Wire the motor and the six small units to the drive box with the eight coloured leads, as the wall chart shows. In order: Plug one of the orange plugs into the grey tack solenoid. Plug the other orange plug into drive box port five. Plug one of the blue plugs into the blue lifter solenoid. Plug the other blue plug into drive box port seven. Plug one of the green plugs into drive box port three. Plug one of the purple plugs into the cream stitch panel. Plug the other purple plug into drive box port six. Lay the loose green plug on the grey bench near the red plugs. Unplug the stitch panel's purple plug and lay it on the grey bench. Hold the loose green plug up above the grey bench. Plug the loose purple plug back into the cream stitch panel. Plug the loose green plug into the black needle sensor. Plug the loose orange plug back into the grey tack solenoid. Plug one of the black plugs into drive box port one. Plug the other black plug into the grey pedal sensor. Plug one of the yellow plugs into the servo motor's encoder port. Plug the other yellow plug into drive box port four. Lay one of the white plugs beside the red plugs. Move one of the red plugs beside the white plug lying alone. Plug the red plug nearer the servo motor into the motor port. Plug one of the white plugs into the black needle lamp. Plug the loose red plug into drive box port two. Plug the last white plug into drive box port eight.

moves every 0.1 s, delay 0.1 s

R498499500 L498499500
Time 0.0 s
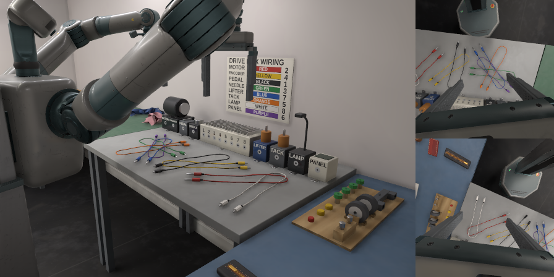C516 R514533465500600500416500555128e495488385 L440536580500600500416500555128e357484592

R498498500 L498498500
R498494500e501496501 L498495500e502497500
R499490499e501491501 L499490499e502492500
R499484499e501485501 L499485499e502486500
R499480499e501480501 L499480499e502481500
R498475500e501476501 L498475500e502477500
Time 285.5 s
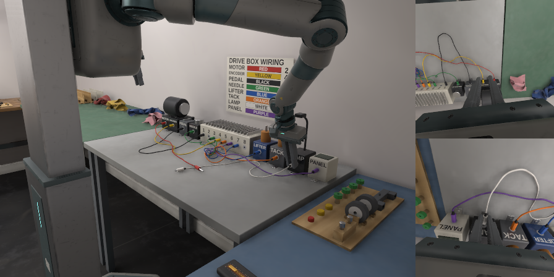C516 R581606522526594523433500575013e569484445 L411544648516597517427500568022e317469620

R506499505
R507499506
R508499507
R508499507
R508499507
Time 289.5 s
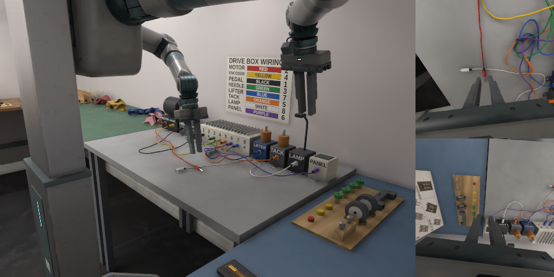C516 R572544468518597514440499580022e544467376 L489598534513598483581500559022e447496617

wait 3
L499499500
hold
R497498499 L499500501
L498500502
hold
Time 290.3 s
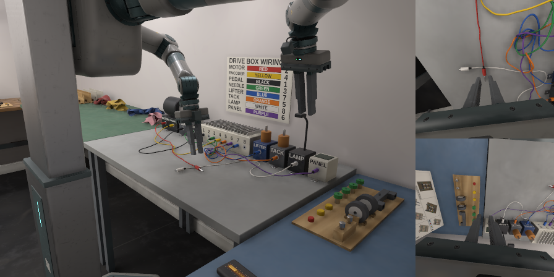C516 R572544468518597514440499580022e544467376 L490599534513598482582499558022e448497615

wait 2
L499499500
hold
L500503499
L500512497500501500500
L500522495499502500500
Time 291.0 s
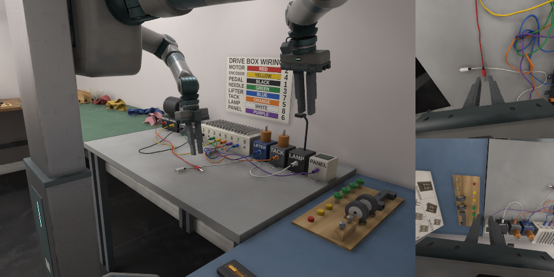C516 R572544468518597514440499580022e544467375 L490599534513598482582499558022e448497615

L501530494
L501531496500502500500
L501528497
L500521499
L499515499
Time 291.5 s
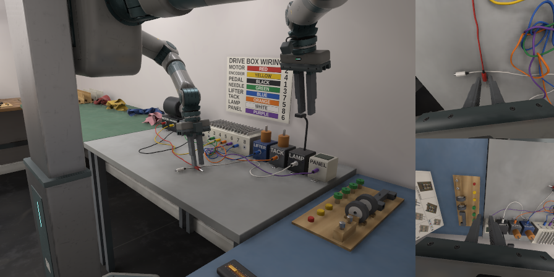C516 R572544468518597514440500580022e544467375 L490611532512598482583500555022e449504612

L498509501
L497504503
L496501504
hold
hold
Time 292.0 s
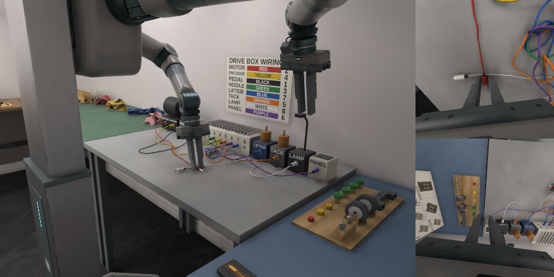C516 R572544468518597514440499580022e544467375 L490614533512597482583500555022e448507611

hold
L498500501500500500478
hold
hold
hold
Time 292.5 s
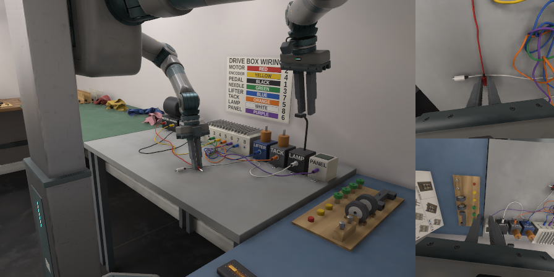C516 R572544468518597514440499580022e544467375 L490614533512597481583500555013e448507612

hold
hold
L499489503
L498476506500499500500
L498460515499495499500
L497452526499489499500
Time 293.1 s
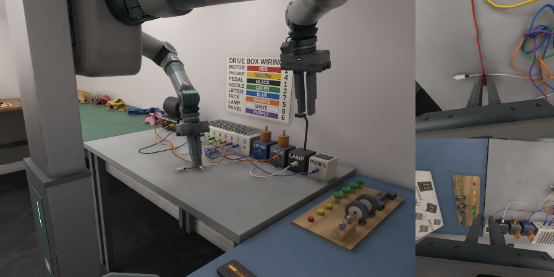C516 R572544468518597514440499580022e544467375 L490608535513597482582500557013e447502614

L495458545499475499500
L495469562499461499500
L494481575499450499500
L493488580499444499500
L493492582500443499500
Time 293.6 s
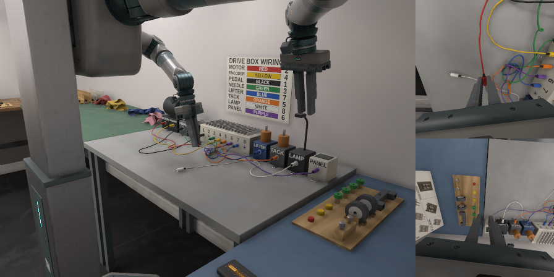C516 R572544468518597514439499580022e543467375 L488596556521597488550500587013e432497626

L493493582500442500500
L494494582501442500500
L494495582501442500500
L495501582501444500500
L498508578501449500500
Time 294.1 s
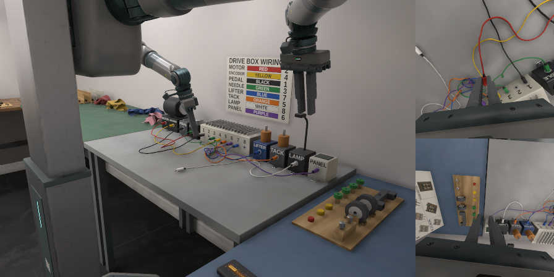C516 R572544468518597514440499580022e543467375 L486594589523597507470500595013e409499635

L504521561501463500500
L509530542501478499500
L511531524
R499499500 L509525513
L505515506
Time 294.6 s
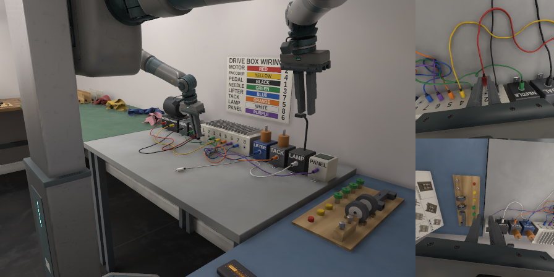C516 R572544468518597514440500580022e543467375 L489603610518597516433500575013e405504634

hold
hold
hold
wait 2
L501499500
L504499500
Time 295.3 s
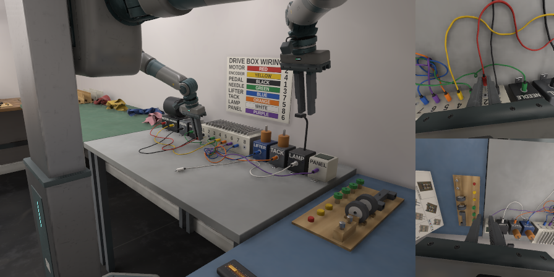C516 R572544468518597514440499580022e543467375 L489606611519597517433500575013e406506633

L506499500
L507499500
L506499501
L505499503
L504499504
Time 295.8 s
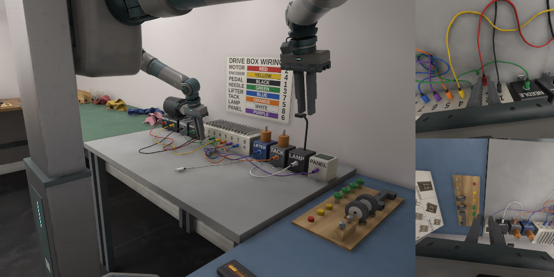C516 R572544468518597514440499580022e543467375 L492606611519597517433500575013e408506632

L504499504
L504499505
L505499505
L506499506
L505500504
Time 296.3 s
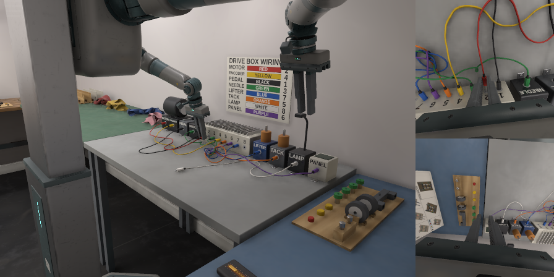C516 R572544468518597514440500580022e543467375 L494606614518597517433500575013e410506632

L505500504
L505500504
L506500505
L507499506
L507499506
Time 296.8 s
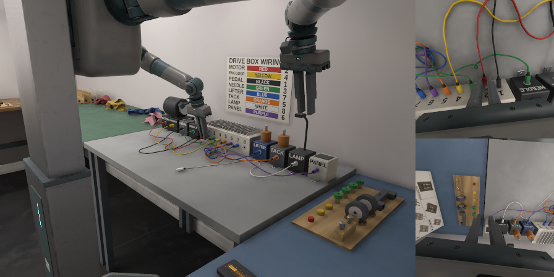C516 R572544468518597514440499580022e544467375 L496606615518597517433500574013e411506632

L507498506
L509498508
L510498509
L510498509
L511498510
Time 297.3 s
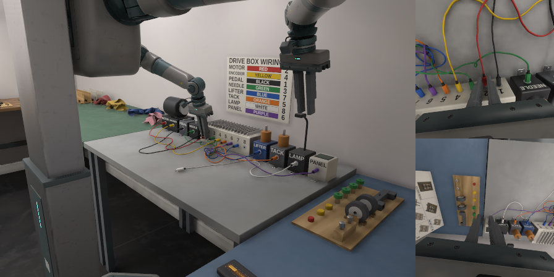C516 R572543468518597514440499580022e544467376 L497606616517597515433500574013e413505631

L510498509
L499500500500500499500
L498499498501500499500
hold
hold
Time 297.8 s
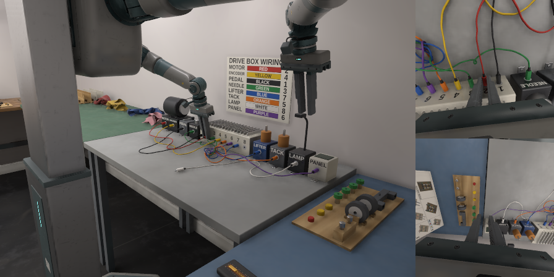C516 R572544468518597514440500580022e544467376 L498606617517597516433499574013e413505631

hold
hold
L498497497501501498500
L498497497501501498510
hold
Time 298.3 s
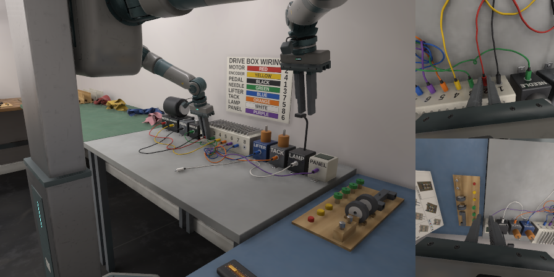C516 R572544468518597514440500580022e543467375 L498606617517597517433499574013e413505631

L497498498500500499500
hold
L497499499
L493491495
L486482489500499500500
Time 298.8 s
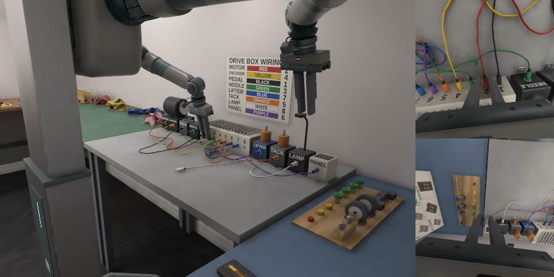C516 R572544468518597514440499580022e543467375 L498605616518597517433500575023e412505631

L479472478500493500500
L473467467500484500500
L475472456499469500500
L478482449499455500500
L483492445498444500500
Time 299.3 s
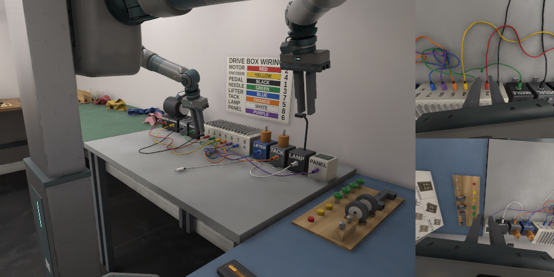C516 R572544468518597514440500580022e543467375 L490595604515597520419501559023e409503633

L485497443499439500500
L485499443499437500500
L485500443499437500500
L485500443499436499500
L485500443499436499500
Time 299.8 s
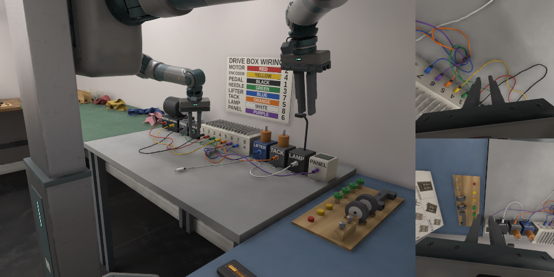C516 R572544468518597514440499580022e544467375 L484594581496597522403501476023e421518622

L485499443499436500500
L486499443499437500500
L486499443499437500500
L486500442499437500500
L485501440499436500500
